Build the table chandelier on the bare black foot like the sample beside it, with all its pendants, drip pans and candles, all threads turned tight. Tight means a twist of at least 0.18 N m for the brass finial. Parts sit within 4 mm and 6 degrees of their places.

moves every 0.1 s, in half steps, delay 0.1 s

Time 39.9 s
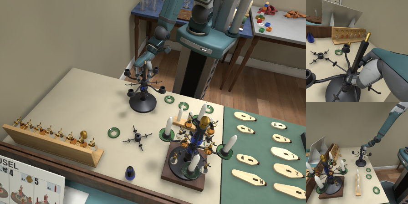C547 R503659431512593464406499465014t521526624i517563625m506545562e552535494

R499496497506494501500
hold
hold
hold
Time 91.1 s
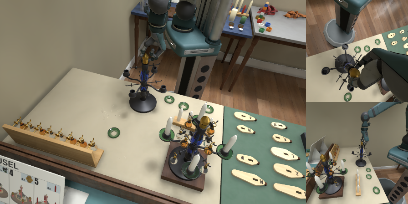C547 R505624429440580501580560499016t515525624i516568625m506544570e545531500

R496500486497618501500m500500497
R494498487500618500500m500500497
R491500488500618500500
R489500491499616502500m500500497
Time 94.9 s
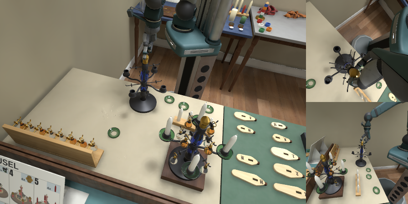C547 R504624430490580441514560579018t515524624i515569626m506545563e547528509

R488498500499396502500
R489500496500386500500
R490500494500382500500
R489500491500382500500
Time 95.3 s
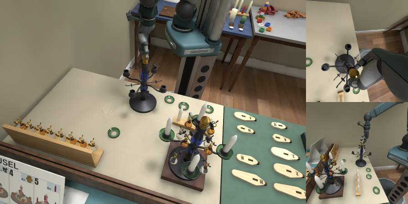C547 R504624430533580450456560567020t515522624i515570625m506545563e544529508

R493500489500382500500
R495500488500382500500
R498500487500382500500
R501500487500380500500
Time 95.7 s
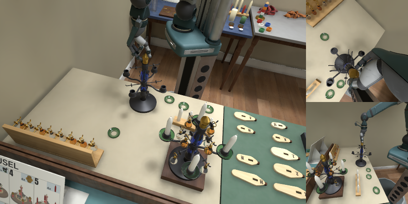C547 R503624429560580492421560512020t515522624i515570625m506545563e540531502

R504500489500380500500
R506500490500382500500
R508500491500382500500
R511500493500382500500m500499504
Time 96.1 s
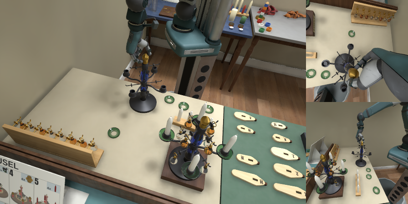C547 R503624428546579540440561448020t515522624i515570625m506545563e538534496

R512498495500382500500t500499500i500501500m500499507
R513500498500382500500m500499507
R513500501500382500500i500501500m500500505
R512500503500382500500m500500503
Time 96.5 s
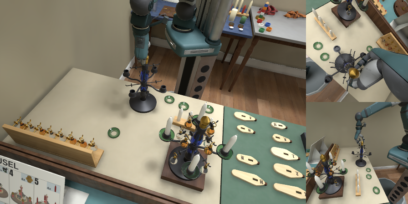C547 R504624428500579561500561421021t515522624i515571625m506543569e539535494

R511498504500382500500m500500502
R511500509500384500500m500500502
R509500512500382500500m500500502
R506500513500382500500m500500502
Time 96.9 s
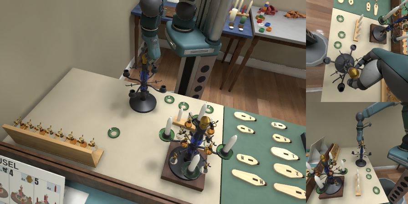C547 R505624428455580540560560447021t515521624i515572625m506543572e543533497

R505498512500382500500
R500500512500382500500
R496500514500382500500
R496500514500384500500
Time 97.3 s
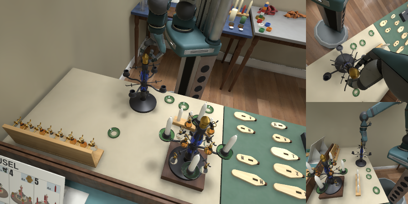C547 R505624429440580492579560511021t515521624i515572625m506543574e546530503

R496500511500394500500
R493500508500412500500
R495498504500446500500
hold
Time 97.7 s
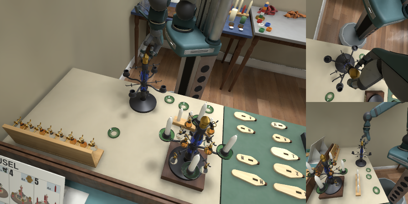C547 R505624430460580455553560559021t515521624i515572625m506543574e547528508

R500500500
hold
hold
hold
Rt500505500i500495500
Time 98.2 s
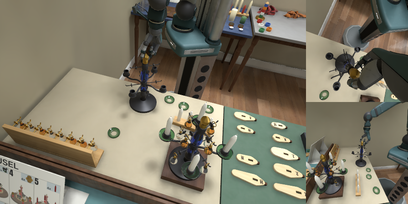C547 R505624430461580454551560561021t515521624i515572625m506543574e547528508

hold
Ri500495500
R500500500500506500500t500501500i500499500
R503500495500538500500t500505499i500494499
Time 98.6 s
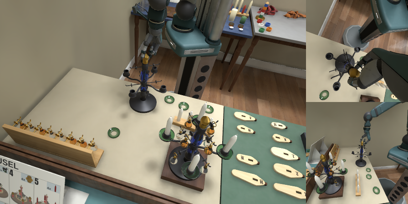C547 R505624430461580454552560560017t515524625i515569626m506543574e547528508

R505502491501576498500t501510497i501489497m500500497
R507502488501602498500t501513497i501487496
R504500486500614500500m500500497
R501500487500618500500t501513497i501488497m500500497
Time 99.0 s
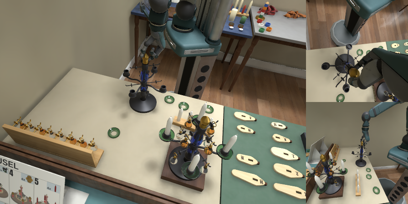C547 R505624429440580495580560508014t515526624i515568625m506543570e546530502

R499500486499618502500m500500497
R495502485497618501500i502487497m500500497
R492502486497618501500
R488500489500616500500m500500497
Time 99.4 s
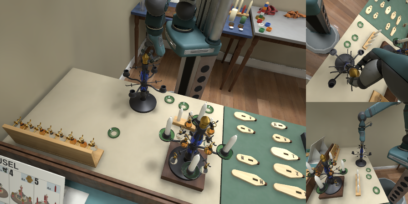C547 R505624428452580537563560452014t515526624i516567625m506543567e543533496

R487500490500616500500
R485502494497618501500
R483500497497618501500i501488497m500501498
R484500500500618500500
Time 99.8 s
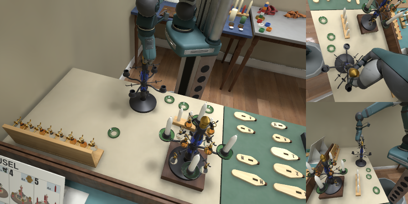C547 R505624428502580560498560420015t515526624i516567625m506544564e540535494

R483500502500618500500
R485500505500618500500
R486500508500618500500
R489500512500618500500
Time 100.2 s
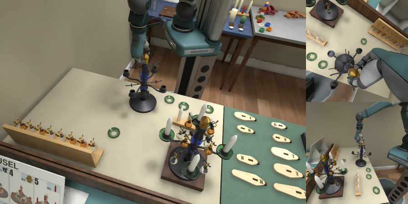C547 R504624428542580543444560443015t515525624i516566625m506544564e538534496

R490500513500618500500
R494500515500616500500
R496500514500616500500
R501500514500618500500
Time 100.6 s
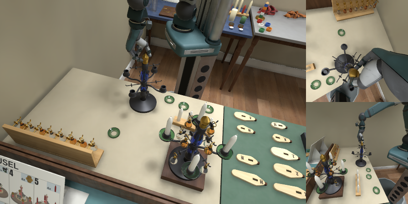C547 R503624429560580497420560504015t515525624i516566625m506544564e540531502

R504500514500618500500
R506500513500618500500
R507500511501618498500
R509500508501618498500
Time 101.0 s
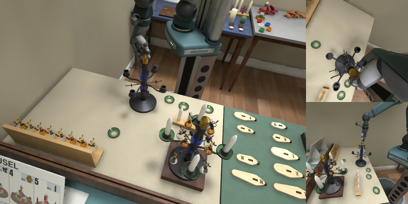C547 R504624430537580453450560562015t515525624i515566625m506544564e544529508

R510500506501616498500
R512500503500610500500t503514497i501490498m500501499
R512500500500596500500
R507500500500560500500
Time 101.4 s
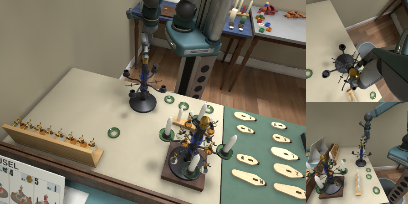C547 R504624430494580440508560579015t515526624i515567625m506545563e547528509

R503500499500524500500
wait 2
R500500500500500500500
hold
Rt501506499i501494499
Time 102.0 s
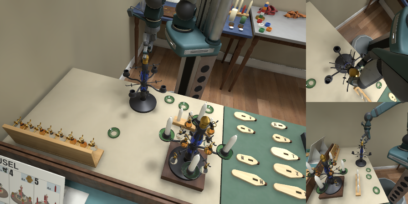C547 R504624430487580441517560578015t516526624i515567625m506545563e547528509

Rt500499500i500499500
R496502500500478500500t500498500i500502500
R491502499500440500500t500496500i500504500
R488502497500406500500i500504500
R486500496499390502500
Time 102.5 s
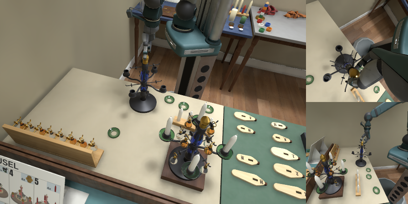C547 R504624430504580440495560580020t516523624i515571626m506545563e546528509

R487500495499384502500
R491500492499382502500m500499505
R492500491500382500500m500499506
R494500490500382500500m500500506
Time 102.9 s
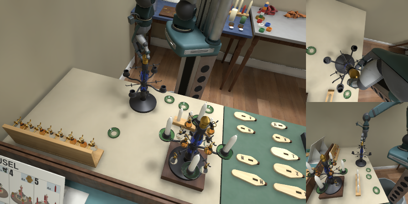C547 R503624429547580463437560549022t515521624i515572626m506544565e542530506

R497500489499382502500m500500506
R501500487499382502500m500500502
R503500488500382500500m500500502
R504500489500382500500m500500502
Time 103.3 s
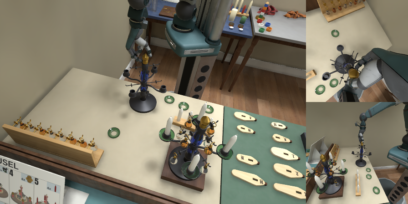C547 R503624429559580511421560485022t515521624i515572626m506544571e539532500

R506500490500382500500m500499503
R509500492500382500500m500500502
R513500494500382500500m500500501
R512500495500382500500m500500501
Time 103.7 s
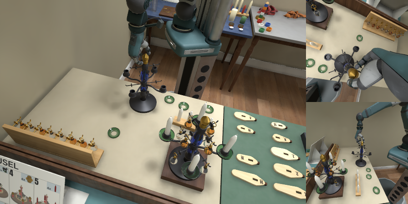C547 R504624428531580552459560431022t515521624i515572626m507544573e538535495

R513500498500382500500
R512500503500382500500
R513500505500382500500
R512500507500382500500
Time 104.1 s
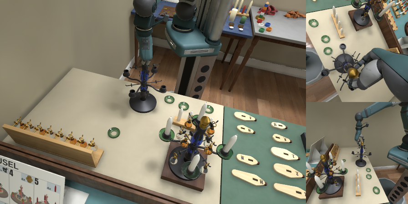C547 R504624428481580557525560424022t515521624i515572626m507543574e541534494

R509498508500382500500
R507498511500382500500
R506500513503382499500
R502500513503384499500
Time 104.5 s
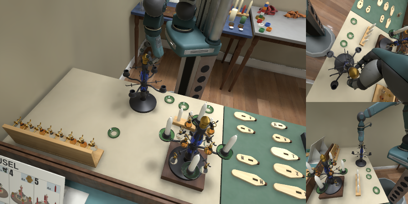C547 R505624428444580523574560469022t515521624i515573626m507543574e544532499

R499500513500384500500
R496500514500382500500
R495498513500388500500
R492500509500400500500
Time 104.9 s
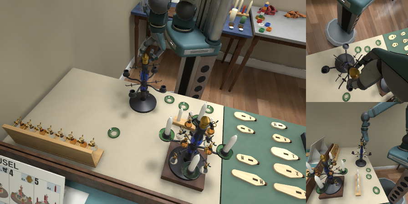C547 R505624429446580474572560535022t515521624i515573626m507543574e547529505

R494500506500428500500
R499500502500464500500
R500500500
hold
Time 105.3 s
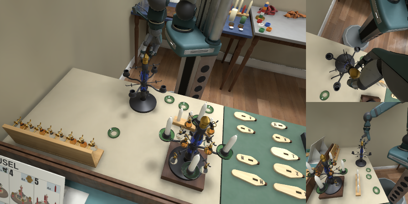C547 R505624429461580454551560561022t515521624i515573626m507543574e547528507

hold
hold
Rt500505500i500494500
hold
Rt499505500i500499500
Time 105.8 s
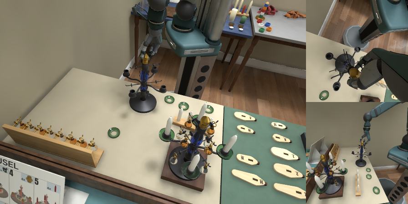C547 R505624430461580454551560561018t516524625i515571626m507543574e547528507

R500500500500506500500t499500500i500497500
R502500497500538500500t500505499i501492498m500500499
R507498492500576500500t501510498i502486497m500500497
R507498488500602500500t502513497i502484496
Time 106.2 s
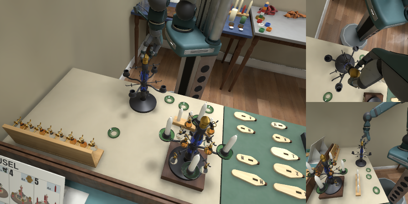C547 R505624430451580466566560545016t514525624i515569625m507543573e547529505

R504500486500614500500m500500497
R501500487500618500500t502513497m500500497
R498500487499618502500m500500497
R494500487497616501500m500500497
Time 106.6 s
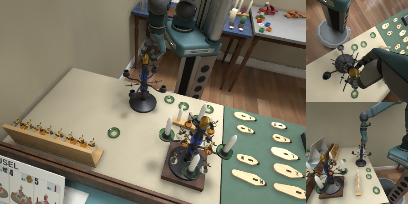C547 R505624429442580514578560482015t515526624i515568625m507544569e545532499

R493500489497616501500t502512497i502488497m500500497
R490500490497618501500t502513497i502486497m500500497
R487500490500618500500m500500497
R487500495500618500500t501512497i501488497m500500497
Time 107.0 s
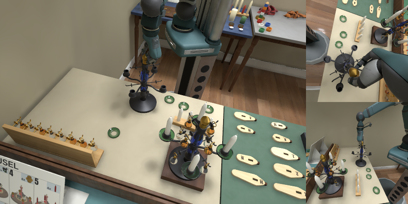C547 R505624428471580553538560430015t516526625i516567626m507544565e541534494

R485500498498618499500t501513496i501487496m500501498
R486500501497616501500t501512497i501488497m500501498
R485500503498616499500t501514496i501487496
R485500505500618500500i501488497
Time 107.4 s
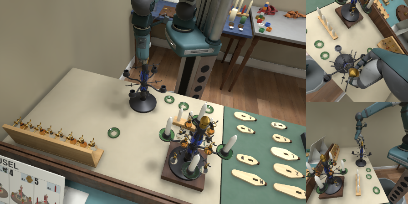C547 R504624428520580556473560425015t516525624i516567625m507545563e538535495

R489500507500618500500
R490498510500618500500
R491498511500618500500
R495500513500618500500
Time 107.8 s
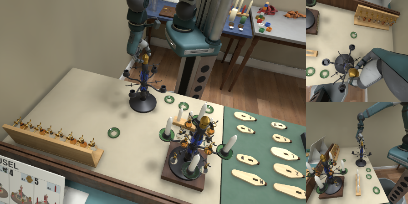C547 R504624429556580521425560471015t516525624i515566625m507545563e539533500

R496498514500616500500
R499498513501616498500
R502500513501618498500
R506498510501618498500
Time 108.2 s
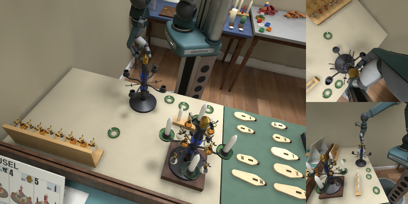C547 R504624429553580472429560536015t515525624i515566625m507545563e542530505

R508498509501616498500
R509500508501616498500
R510498506500616500500
R512498503500610500500
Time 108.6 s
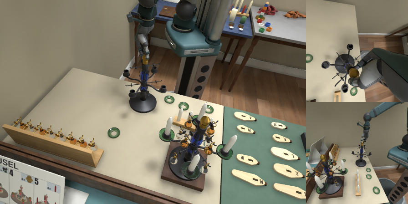C547 R504624430515580442480560577015t514525624i515566625m507545563e546528509

R512500500500598500500t504514496
R507500500501562498500
hold
Rt504512498i501490498
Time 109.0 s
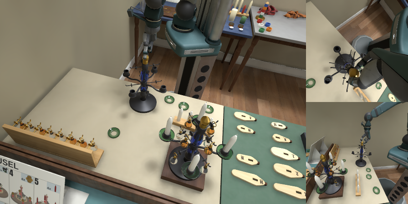C547 R505624430487580442517560578015t515526624i515567625m507545563e547528509

Rt503510498i501492498
Rt503508498i501493498
Rt500503499i500497499
R497500501500494500500t499499500i500501500
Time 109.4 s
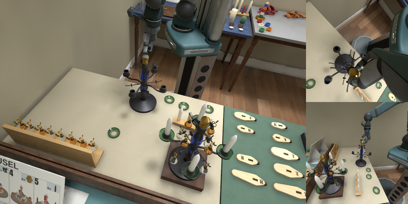C547 R505624430488580442517560579016t515525624i515567625m507545563e547528509

R493500500500460500500t499497500i500503500
R489500498497422501500t500497500i500503500
R488500497497396501500t500497500
R488500497500386500500t500499500
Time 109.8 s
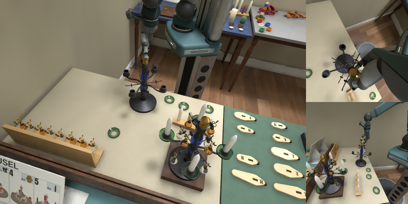C547 R504624430522580444471560575021t515522624i515571625m507545563e546528509

R488500493500382500500i500501500m500500502
R490500490500382500500m500499506
R493500489500382500500
R495500488500382500500m500500506
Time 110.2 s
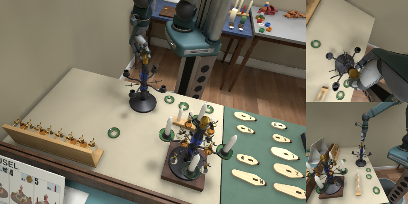C547 R503624429554580474429560536021t515522624i515572625m507544567e541530505

R498500487500382500500m500500506
R503500488500382500500
R504500489500382500500
R506500490500382500500
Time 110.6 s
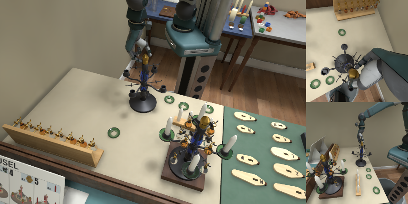C547 R503624428556579524427561470021t515522624i515572625m507543573e538533499

R508500491500382500500m499500501
R511500493500382500500
R512498495500382500500
R513500498500382500500
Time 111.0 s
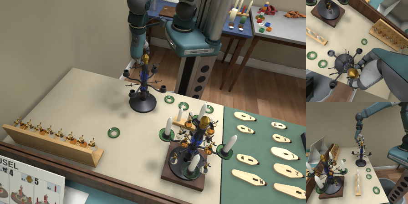C547 R504624428519579558475561425021t515522624i515572625m506543574e538535494

R513500501500382500500
R514500504500382500500
R510498506500382500500
R509500508500382500500
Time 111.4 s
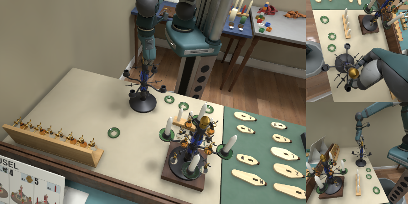C547 R505624428464580549548560436021t515522624i515572625m506543574e541534494

R508500509500382500500
R507500511500382500500
R504498514500382500500
R501500514500382500500
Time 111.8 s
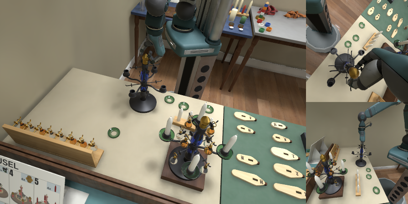C547 R505624429441580511579560486021t515522624i515572625m506543574e545531499

R499500513500382500500
R495500513500384500500
R493500512500394500500i501500500
R493500508500412500500
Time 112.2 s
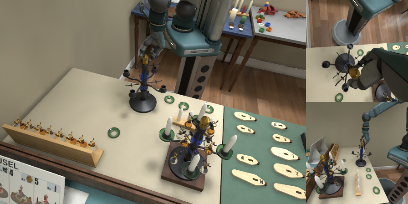C547 R505624430452580464564560547021t515522624i515572625m506543574e547529506

R496498502500446500500
hold
R500500500
Ri499499500
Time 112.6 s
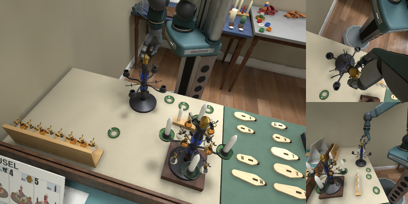C547 R505624429461580454551560561021t515522624i515573625m506543574e547528507

R500500500500500500500
hold
Rt500505500i500495500
Ri500499500
hold
Rt500504500
R501500498500522500500t500502499i500494499
